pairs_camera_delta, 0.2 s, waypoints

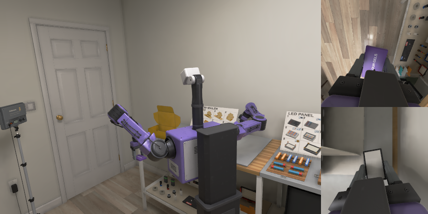R 698 182 1767, -34 83 43, 54 -20 82, 55. L -159 360 1437, 6 98 20, 77 -17 62, 57. Base. Camera 655, -6 -98 -20

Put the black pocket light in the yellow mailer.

R: position x=+11 y=-4 z=-16 rotation rx=-1.2 ry=+1.7 rz=-1.3 grip=-13 | L: position x=+0 y=+0 z=+0 grip=-13 | base forward=+0 left=+0 turn_left=+0.0
